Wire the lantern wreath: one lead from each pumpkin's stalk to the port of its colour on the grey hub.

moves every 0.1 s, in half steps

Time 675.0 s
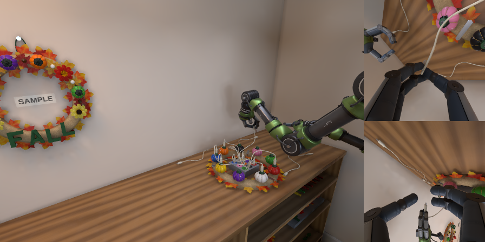C517 R656622538428559537491545411022t500480629i512519631m488519630e760616449 L608606540555579527417550523000t500505644i512491647m488499644e626597454

R606524485479498452500 L462486493485502526500i500519491
R599526485479498452500 L461486495485502526500t500481489
R595526485479498452500 L459490494485502526500i500520490m500511494
R592528488477500451500 L457492493487502527500t500480488
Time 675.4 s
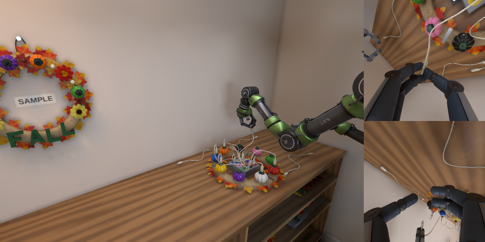C517 R672626536445579528502535406022t500480629i512519631m488519630e761616445 L602605539544588520411540520000t500505644i512491647m488500644e625593458

R589530489477500451500 L457496493487502527500
R586530490479500452500 L457500495487500527500i500521490m500511494
R586534492479500452500 L453508493485500526500t500479487m500512493
R584536491478500454500 L450518495486500524500i500522489
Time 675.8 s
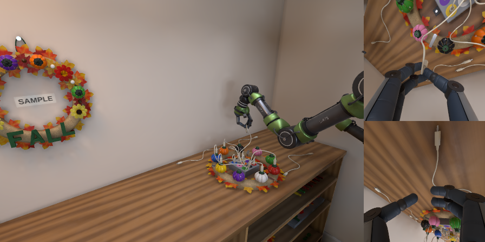C517 R687632535468593518510523403022t500480629i512519631m488519630e758616446 L594605538531594513406529518000t500505644i512491647m488500644e625591461

R581540493478500454500 L453532493489502521500t500478487
R581546493479500457500 L459542494t500478486m500512493
R574556494482500460500 L468552493m500513493
R565566495486502470500 L478554495498500504500
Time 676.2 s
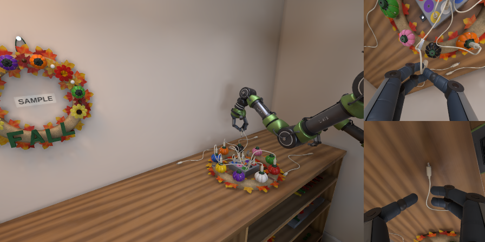C517 R698638534488599509513510401022t500480629i512519631m488519630e756617448 L588610538523597508404521517000t500505644i512491647m488500643e625592460

R548562494491502479500 L489546495
R530542495
R514520497498500495500 L499514497
L501504498
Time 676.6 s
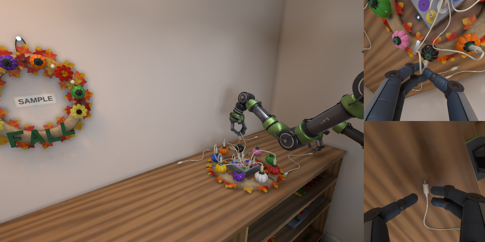C517 R706647533499600504513504401022t500480629i512519631m488519630e756616446 L586617537522597507404520517000t500505644i512491647m488501643e625593459

hold
hold
hold
hold
R501516498500502500500 L503510497502500505500
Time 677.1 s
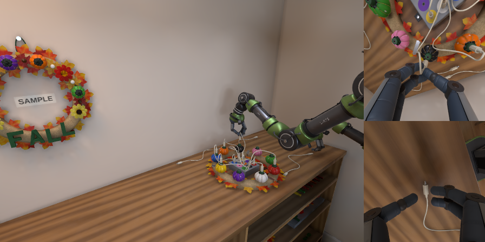C517 R706647533500600503513503401022t500480629i512519631m488519630e756616446 L586617537522597507404520517000t500505644i512491647m488501643e625593459

R502532496500504500500 L503522497502500510500
R502546496 L503528497
R502548496 L503526497
R502546496 L503522497
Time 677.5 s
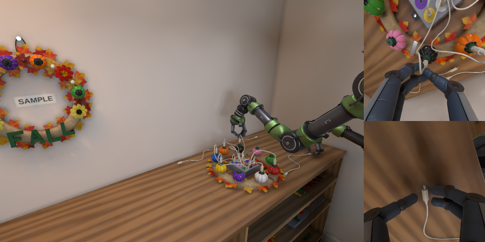C517 R706653533500600503512503401022t500480629i512519631m488519630e757616445 L586621537518598508403516517000t500505644i512491647m488501643e627595457

R501538498 L501520498
R501526498 L501514498
L501508498
R501506498
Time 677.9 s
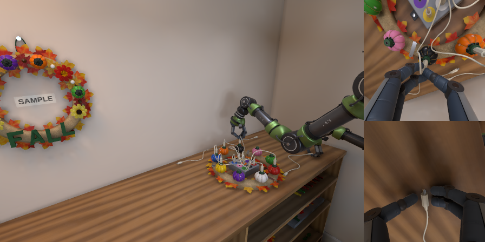C517 R706657533500600504512504401022t500480629i512519630m488519630e758616444 L586623537518598508403516517000t500505644i512491647m488501643e627596456

hold
hold
Rt500504501i500495501m500496501 L500510500
R501506498 L501518498
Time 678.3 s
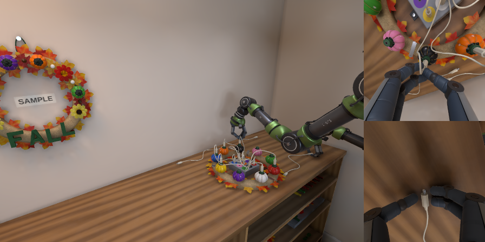C517 R706657533500600504512504401019t500481629i512517630m488517630e758616444 L586624537518598508403516517000t500504643i512490647m488501643e627596456

Ri500495500m500495500 L501528498
Rt500504500i500495500m500495500 L501534498
Rt500505500i500495500m500495500 L503532499
Ri500495500m500495500
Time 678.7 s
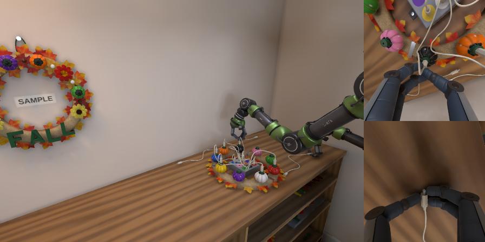C517 R706657533499600504512504401009t500486629i512511630m488512630e758616444 L586626537518598508403516517000t500504643i512490647m488501643e627596456

Rt500499501i500495500m500500501 L501512498
Rt500501500i500499500m500499500 L502502496
Rt500505497i500497498m500496498 L502496496
Rt500509494i500495496m500493496 L502492496
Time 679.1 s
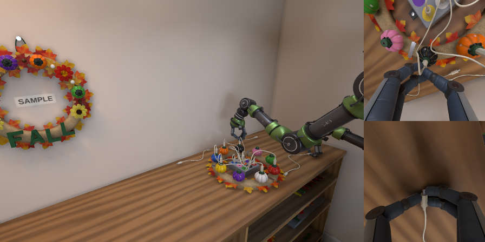C517 R706658533500600504512504401007t500487628i512510630m488511630e758616444 L586625537518598508403516517000t500504643i512490647m488501643e627596456

R501506498t500510494i500493496m500492496
Ri500494497m500493497 L502492496
Rt500508496
hold
L501494498
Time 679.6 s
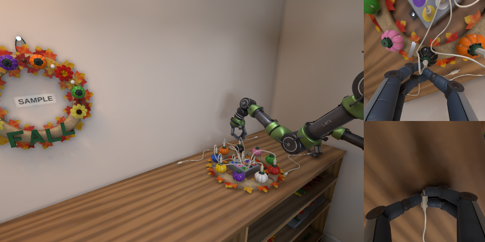C517 R706658533500600503512503401005t500488627i512509629m488511629e758616444 L586625537518598508403516517000t500504643i512490647m488501643e628596456

hold
L501498498
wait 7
R501500498
R502478496 Lt500483490i500519491m500508495
R502452496 Lt500498497i500506496m500495500
R500420494 Lt500515502i500491499m500481503
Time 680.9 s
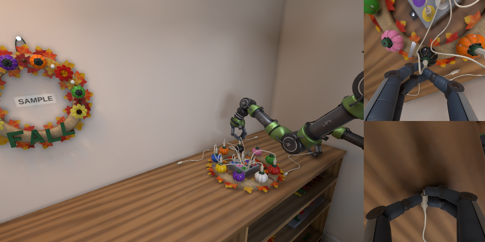C517 R706655533500600503512503401005t500488627i512509629m488511630e757616444 L586625537518598508403516517000t500505643i512490647m488499644e627596456

R499400491 Lt500520502i500487500m500478503
R500384489 Lt500521503i500485501
R500372489503500499500 Lt500510501i500492501
R501364487505502498500 Lt500503500i500497500
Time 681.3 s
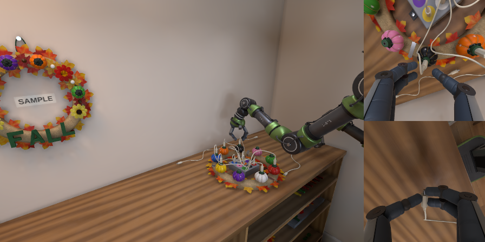C517 R706639532500600504512504401005t500488627i512510629m488511630e755617448 L586625537518598508403516517030t500525646i512477647m488478647e627596456

R498360488509502495500 L501494498t500499500
R484362502514502493500 L501472498
R471366518519500491500 L502444501
R455370529524502490500 L501416503503498499500
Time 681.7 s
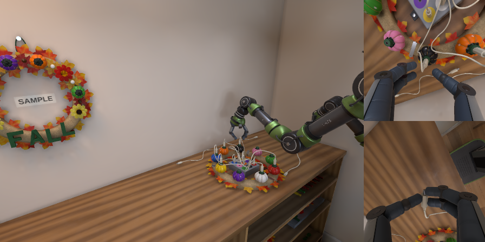C517 R704617532503599511511510401005t500488627i512510629m488511630e748618458 L586622537518598508403516517030t500524645i512477647m488477647e627596457

R446372530528502490500t500507497m500492496 L500404504504496495500
R441370521533504488500 L500408506511492489500
R442368510538504488500 L500420506520490482500
R444368499541508489500 L498438506527486477500
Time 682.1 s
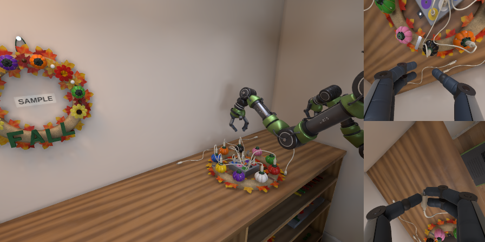C517 R696597537509596527511526404005t500488628i512509629m488511630e733616471 L586608539522597513403519515030t500524646i512477647m488477647e624592460

R448372489544510492500 L498452504530484474500
R455378483547514496500 L498464504530484474500
R463382480548514500500 L498472504530482474500
R474388478549516501500t500508496i500494497m500492496 L500478504531482472500
